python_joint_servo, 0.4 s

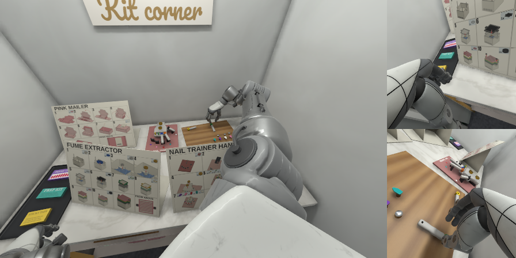R joints 44 83 -115 36 16 74 52, 449 -763 71, 1 0 -100, 64 77 1, 28, tips 15 29 135, 25 73 136, 7 72 136, -11 44 71. L joints 13 9 -33 138 -9 -114 34, 469 134 132, 0 0 -100, -100 0 0, 104, tips 9 10 133, 25 -112 135, 6 -113 135, -11 -113 131. Torso joints 794. Base. Head -53 41. Camera 105 -71 660, 45 -60 -66, -80 -61 0
right.servo_j([0.767, 1.442, -2.013, 0.620, 0.284, 1.295, 0.905])
right.gripper.move(0.028)
right.move_thumb(0.015, 0.029, 0.135)
right.move_index(0.025, 0.073, 0.136)
right.move_middle(0.007, 0.072, 0.136)
right.move_ring(-0.011, 0.044, 0.071)
left.servo_j([0.226, 0.156, -0.580, 2.414, -0.151, -1.986, 0.588])
left.gripper.move(0.104)
left.move_thumb(0.009, 0.010, 0.133)
left.move_index(0.025, -0.112, 0.135)
left.move_middle(0.006, -0.113, 0.135)
left.move_ring(-0.011, -0.113, 0.131)
torso.move(0.794)
base.move(0.000, 0.000, 0.000)
head.move(-0.919, 0.720)

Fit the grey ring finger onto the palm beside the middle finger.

right.servo_j([0.759, 1.432, -2.013, 0.608, 0.289, 1.291, 0.903])
right.move_thumb(0.015, 0.029, 0.134)
right.move_ring(-0.011, 0.043, 0.070)
head.move(-0.917, 0.721)
